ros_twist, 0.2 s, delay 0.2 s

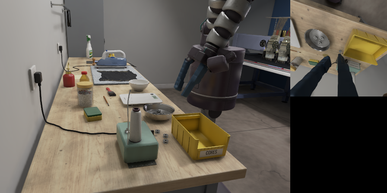R 365 353 158, 47 -2 -88, -39 89 -23, 28. Camera 751 1110 416, -27 -91 -32, -96 27 4

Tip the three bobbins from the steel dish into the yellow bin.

twist: {linear: {x: 0.018, y: -0.079, z: -0.138}, angular: {x: -0.05, y: -0.20, z: 0.18}}
gripper: {position: 0.028}
